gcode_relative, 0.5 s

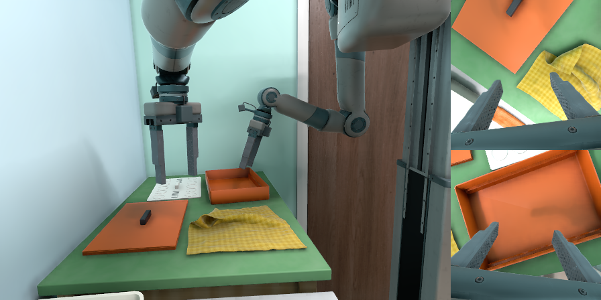R 414 -200 102, 33 8 -94, -14 -98 -13, 92. L 534 188 165, 2 1 -100, -51 -86 -2, 82. Base. Camera 310 741 313, 19 -97 -16, -98 -18 -4

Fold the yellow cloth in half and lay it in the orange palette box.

T1 G91 G1 X9.1 Y48.8 Z2.1 A2.2 B3.2 C-11.0 S60.5
T2 G91 G1 X-80.5 Y15.5 Z-30.1 A1.0 B-0.2 C-20.6 S60.1
